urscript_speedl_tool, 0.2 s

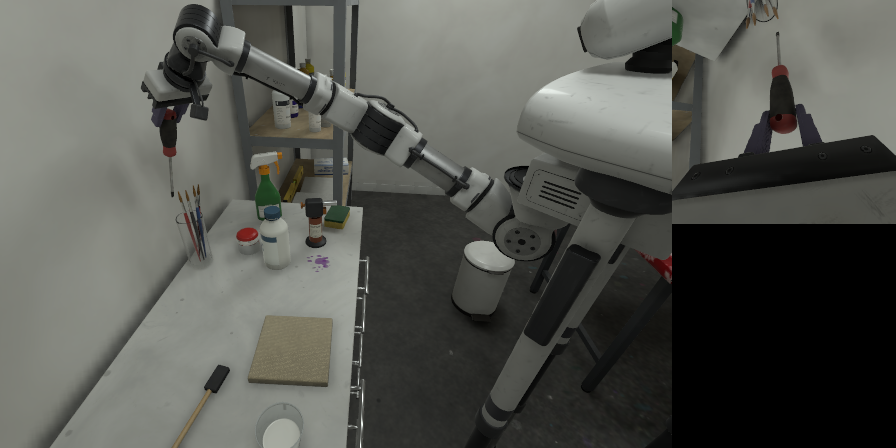R -355 205 703, -59 72 38, -58 -5 -81, 33. Camera 1463, 0 56 83, 100 -1 0

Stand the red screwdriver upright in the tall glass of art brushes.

speedl(in_tool([0.072, -0.007, 0.066, 0.00, 0.00, 0.00]), a=5)
rq_move(254)
